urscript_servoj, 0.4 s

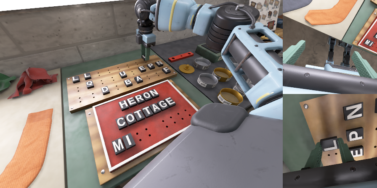R joints 137 44 -103 60 -81 90 -64, 648 -410 854, 0 -1 -100, -98 19 -1, 37. L joints 169 43 -83 103 -47 115 -108, 378 210 1134, 0 0 -100, 0 -100 0, 110. Torso joints 273. Base. Head -38 48. Camera 216 -48 1172, 53 -41 -74, -61 -79 0
servoj([2.3958, 0.7623, -1.8030, 1.0464, -1.4084, 1.5713, -1.1096]) # right
rq_move(170) # right
servoj([2.9474, 0.7582, -1.4521, 1.8020, -0.8215, 2.0098, -1.8867]) # left
rq_move(0) # left
set_torso([0.273])
set_base([0.000, 0.000, 0.0000])
set_head([-0.6618, 0.8382])

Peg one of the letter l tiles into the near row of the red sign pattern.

servoj([2.4994, 0.8641, -1.8353, 1.3914, -1.3799, 1.5859, -0.8739]) # right
rq_move(193) # right
servoj([2.9504, 0.7564, -1.4509, 1.7983, -0.8201, 2.0126, -1.8867]) # left
set_torso([0.272])
set_base([0.000, 0.000, -0.0003])
